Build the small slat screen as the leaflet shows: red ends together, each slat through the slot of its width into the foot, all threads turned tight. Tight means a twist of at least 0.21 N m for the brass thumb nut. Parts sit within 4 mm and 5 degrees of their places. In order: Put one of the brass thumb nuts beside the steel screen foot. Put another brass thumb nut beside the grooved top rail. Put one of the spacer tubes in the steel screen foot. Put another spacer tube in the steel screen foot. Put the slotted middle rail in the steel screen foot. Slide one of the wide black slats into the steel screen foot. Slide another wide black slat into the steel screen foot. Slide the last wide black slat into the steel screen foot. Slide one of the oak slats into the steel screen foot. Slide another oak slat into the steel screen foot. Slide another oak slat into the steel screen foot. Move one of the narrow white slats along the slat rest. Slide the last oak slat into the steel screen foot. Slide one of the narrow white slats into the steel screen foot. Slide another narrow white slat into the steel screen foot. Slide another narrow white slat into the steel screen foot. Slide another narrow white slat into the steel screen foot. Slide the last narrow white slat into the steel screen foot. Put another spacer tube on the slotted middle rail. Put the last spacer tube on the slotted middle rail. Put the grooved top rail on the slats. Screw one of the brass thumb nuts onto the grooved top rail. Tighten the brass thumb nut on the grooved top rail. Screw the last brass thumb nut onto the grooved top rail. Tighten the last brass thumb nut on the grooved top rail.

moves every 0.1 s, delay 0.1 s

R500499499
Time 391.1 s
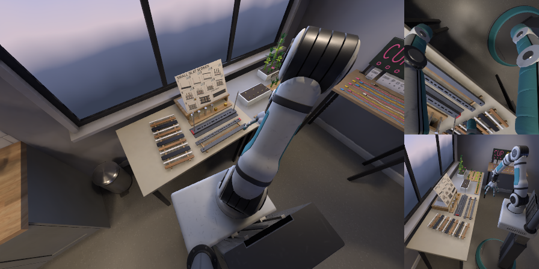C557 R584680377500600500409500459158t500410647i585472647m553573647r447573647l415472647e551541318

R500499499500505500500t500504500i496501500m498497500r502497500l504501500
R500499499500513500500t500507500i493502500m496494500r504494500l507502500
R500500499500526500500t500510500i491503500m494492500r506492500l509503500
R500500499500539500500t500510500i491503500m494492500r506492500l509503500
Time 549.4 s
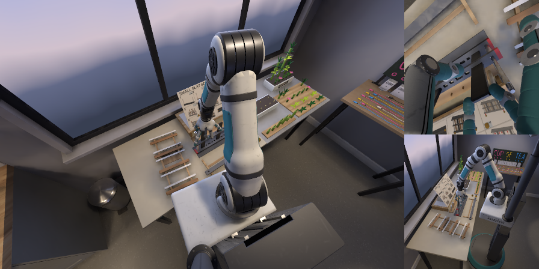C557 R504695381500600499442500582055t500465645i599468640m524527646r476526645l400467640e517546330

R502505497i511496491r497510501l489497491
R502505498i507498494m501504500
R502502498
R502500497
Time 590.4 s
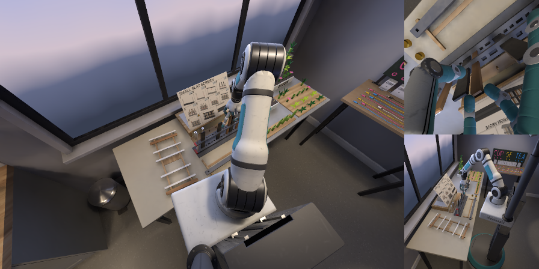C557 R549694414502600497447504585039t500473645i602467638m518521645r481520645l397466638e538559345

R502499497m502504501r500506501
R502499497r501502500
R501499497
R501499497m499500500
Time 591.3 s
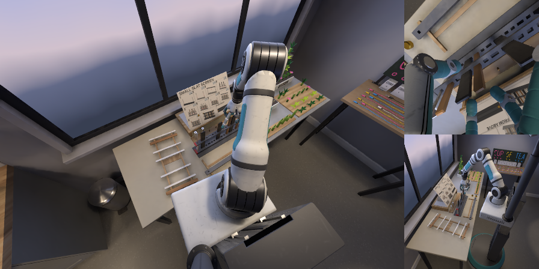C557 R550694412502600497447504585059t500463646i613464629m522531647r478531646l389464631e539558344

R499487498
R495481496500502500500
R488478493500504500500t500501500m499498499r501499500
R474483486500507500500r500499500
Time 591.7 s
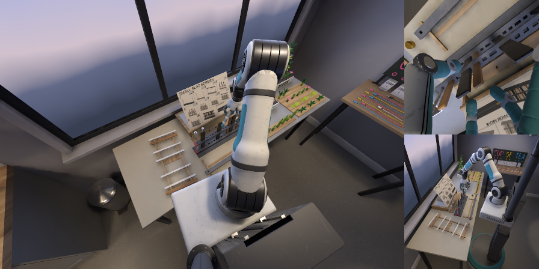C557 R549689412502600496449504586059t500463646i613464629m522531647r478531646l387463629e538555341

R462491479500511500500t500505499i498500502m497495499r503496499l502501501
R455495477501513500500t500502500i500499500m499499500r501498500l501500500
R453496476501513500500t500503499i499500501m498498499r502497499
R453497476500514500500t500499501i501500499m501501501r500500501l497499497
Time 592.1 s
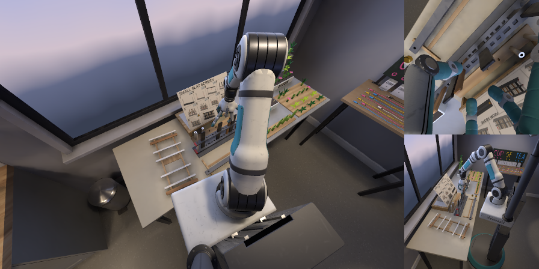C557 R534684404502600497462503592052t500466646i612463630m520527646r480528646l390464632e531548335

R454497476500514501500
R454497476500513501500
R454497476500513500500
R454498477500514500500l496499496
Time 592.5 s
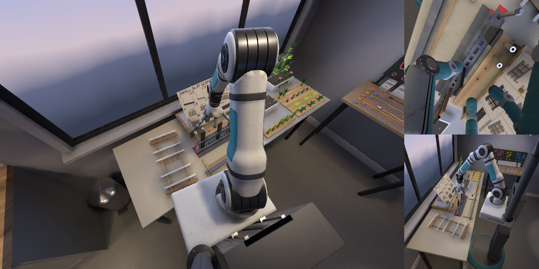C557 R513683394501600498482503598054t500465647i613463629m521528647r480528647l390464632e522544328

R454499478500514501500
R455502482500514501500
R455507486500514501500
R455512491500513501500
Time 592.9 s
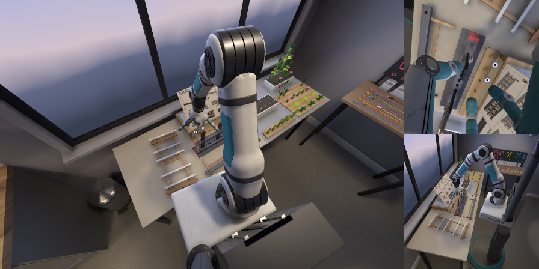C557 R492683385501600498504502600054t500465647i613463629m521529647r480528647l390464632e514542324

R456516495500513501500
R456520499500514501500
R456523503501514500500
R456525505501514500500
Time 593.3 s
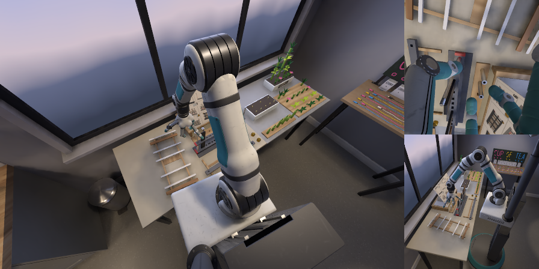C557 R472690382501600498525502597054t500465647i613463629m521529647r480528647l390464632e503548328

R456525504501514501500
R457525504501513501500
R457525505500513501500
R457525505500514501500
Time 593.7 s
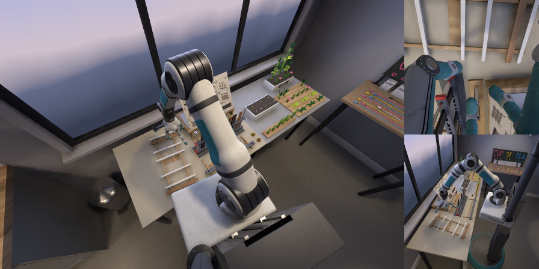C557 R454701384501600498543501590054t500465647i613463629m521529647r480528647l390464632e490560333

R457524505501514501500
R456524504501513501500
R456525504501513501500
R457525505501514500500
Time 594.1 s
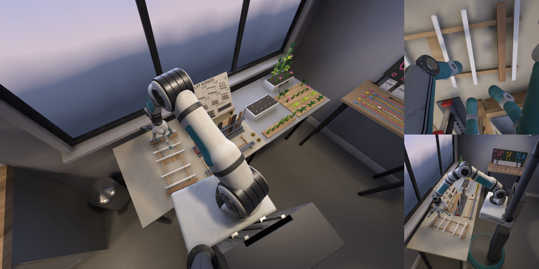C557 R431714386500600498563501578054t500465647i613463629m521529647r480528647l390464632e478575336

R457525505501514501500
R456525505501513501500
R457524504501513501500
R462525504501513501500
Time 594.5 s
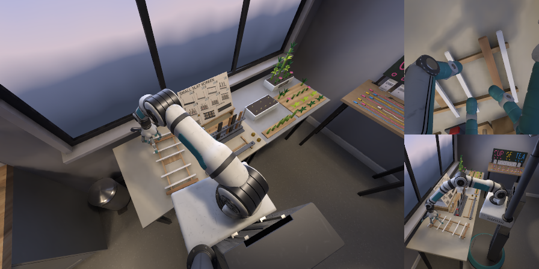C557 R411725389501600499578500563054t500465647i613463629m521529647r480528647l390464632e467595337

R468525504501512501500
R479525502501510501500
R492524500500508501500
R500515500500505501500
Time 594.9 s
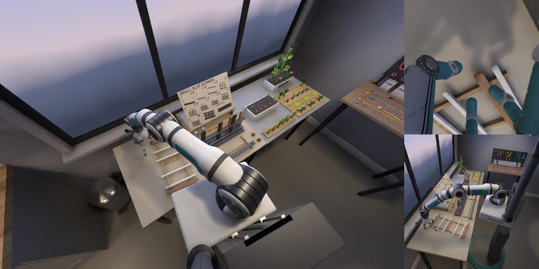C557 R397737390501600500588500547054t500465647i613463629m521529647r480528647l390464632e463618335

R502505500
R501499500
hold
hold
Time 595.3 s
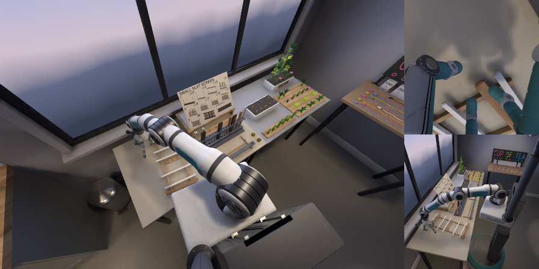C557 R396742390500600500590500543054t500465647i613463629m521529647r480528647l390464632e463624335

hold
R502498500
R502498501
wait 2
R502504499
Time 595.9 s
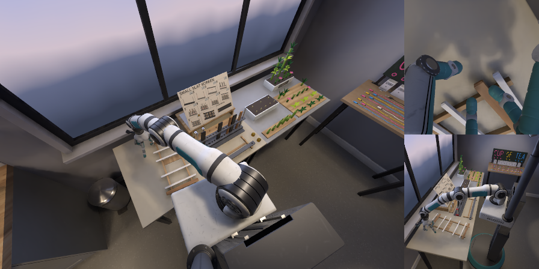C557 R396742391500600500590500543054t500465647i613463629m521529647r480528647l390464632e463624335

R503510499
R502513499
R501512499501500500500t500502500m498498500r501498500l497499497
R502508499t500505500m496495500r503495500
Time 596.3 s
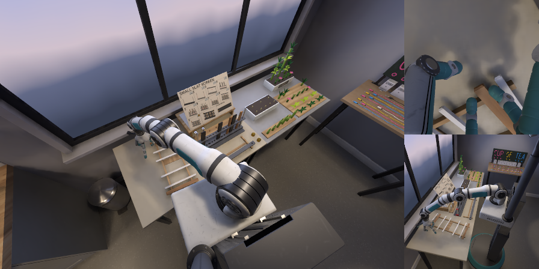C557 R397746391500600500590500543054t500465647i613463629m521529647r480528647l390464632e463628335

R502503499t500506500r503495500
Rt500505500m497495500r504495500
Rt500505500m497495500r504495500
Rt500502499i499500501m498498499r502498499l498499498
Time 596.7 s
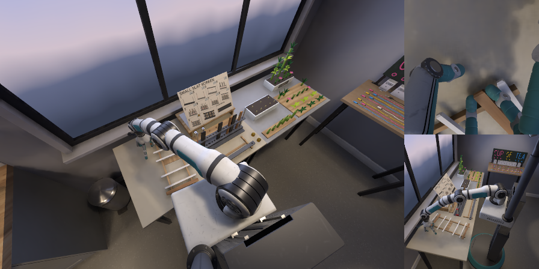C557 R397748390500600500590500543042t500471647i613463629m517524647r482523647l390464632e463631335

Ri496501504m498499498l500500499
Rt500500499i495502504l501500501
R501498499i494502505l501500501
R501495500i495502504
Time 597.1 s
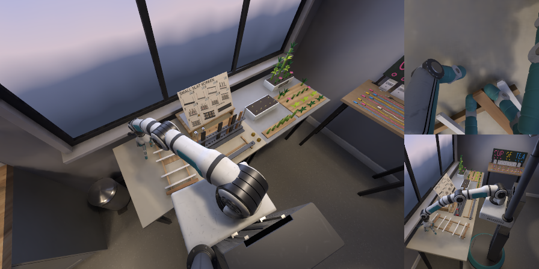C557 R397748390500600500590500543038t500473646i610464632m517522646r483521647l392465633e463631335

R502490500i496501503l501500500
R503480500l501500500
R505470501l501500500
R509460503l503501502
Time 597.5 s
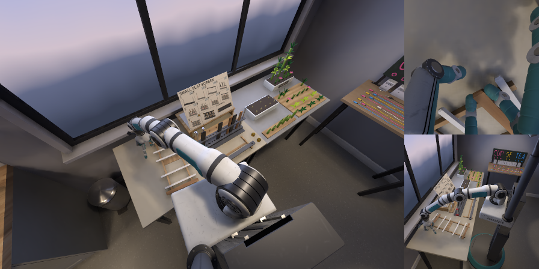C557 R397744391500600501590500543038t500474646i605466636m517522646r483522646l393465634e463625335

R514454505
R521452508
R527453511
R531455514l501501501
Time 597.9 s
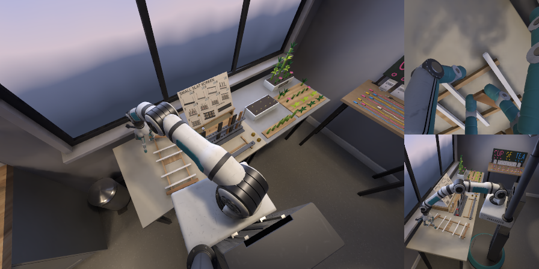C557 R401728393500600501590500544038t500474646i604466636m517522646r483522646l396466636e465603337

R534459515
R538464516
R539469517
R537474517
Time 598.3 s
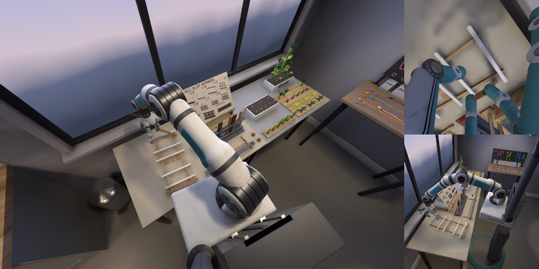C557 R415709399499600501590500543038t500474646i604466636m517522646r483522646l396466637e474585339

R535477516
R530477513
R523477510
R515479506
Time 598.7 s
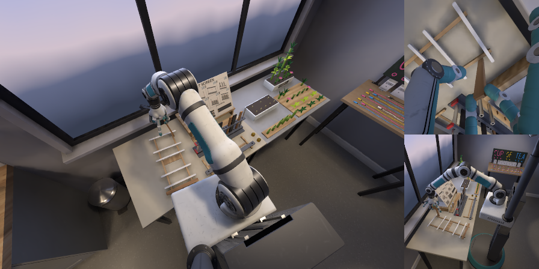C557 R432697407500600501590500544038t500474646i604466636m517522646r483522646l397467637e483575341

R509482503
R505489501
hold
hold
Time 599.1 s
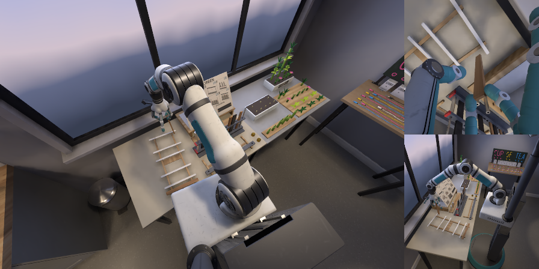C557 R436690409500600501590500544038t500474646i604466636m517522646r483522646l397467637e486571340

hold
hold
hold
hold
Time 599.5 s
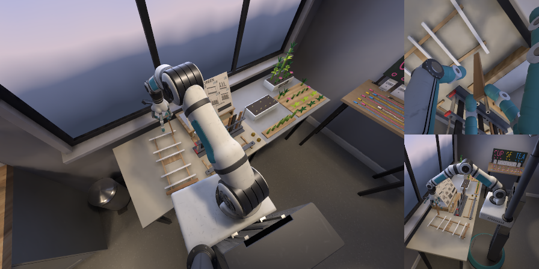C557 R436690409500600500590500543038t500474646i604466636m517522646r483522646l397467637e486571340

hold
hold
hold
hold
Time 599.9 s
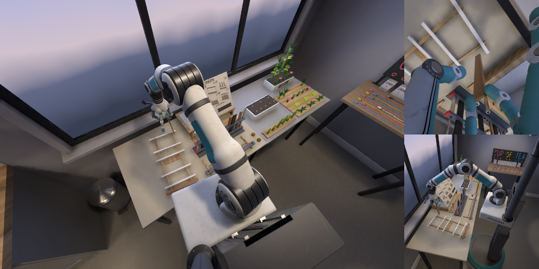C557 R436690409500600500590500543038t500474646i604466636m517522646r483522646l397467637e486571340

hold
hold
hold
hold
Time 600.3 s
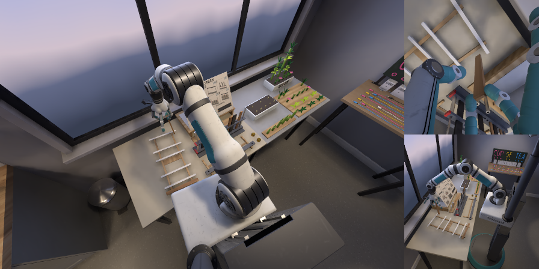C557 R436690409500600500590500543038t500474646i604466636m517522646r483522646l397467637e486571340

hold
hold
hold
hold
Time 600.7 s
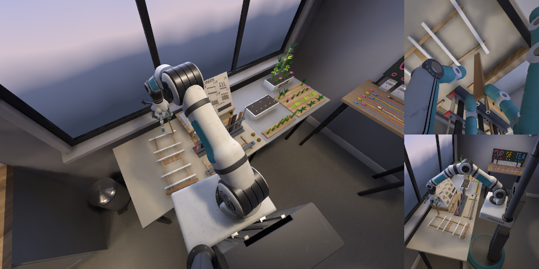C557 R436690409500600500590500543038t500474646i604466636m517522646r483522646l397467637e486571340

R501495499500499500500t500501500m498499500r502499499l499500500
R501491499500498500500t500505498i498501502m496496498r504496497l501500501
R502484500500495500500t500510495i495502504m493492496r507492495l506502504
R502477500500492500500i494502504
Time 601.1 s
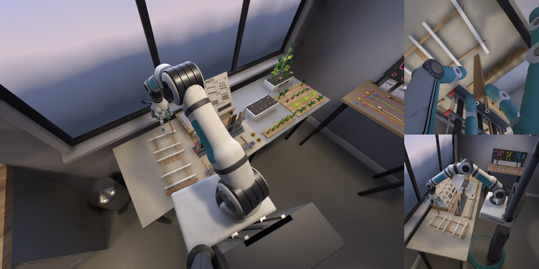C557 R436688409500600500589500545036t500475645i604466636m517521646r483521646l396466637e486570339

R504470499500490500500t500506498i494502504m493494497r507494497l507502504
R505464499500488500500i494502504l507502504
R509461500500485500500i494502504l507502504
R513462501499483500500l506502503
